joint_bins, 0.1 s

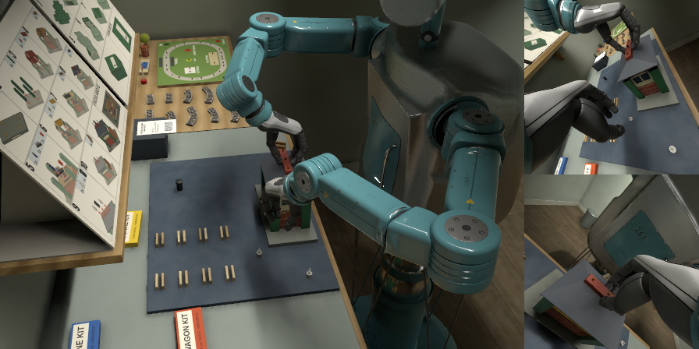R joints 99 13 -95 87 132 -95 -109, 352 -26 181, -5 8 -100, -100 -2 4, 13, tips 15 31 124, 21 59 125, 4 59 125. L joints 96 67 -95 130 84 -46 4, 398 167 162, 2 -4 -100, -50 87 -5, 25, tips 15 -27 124, 21 -67 126, 4 -67 125. Torso joints 326. Base. Camera 562 1007 915, -12 -80 -60, -99 15 -1

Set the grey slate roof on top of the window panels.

129 126 127 129 126 127 129 0 128 128 128 128 128 128 128 128 128 128 128 128 128 128 128 128 67 128 128 128 128 128 128 128 128 128 128 128 128 128
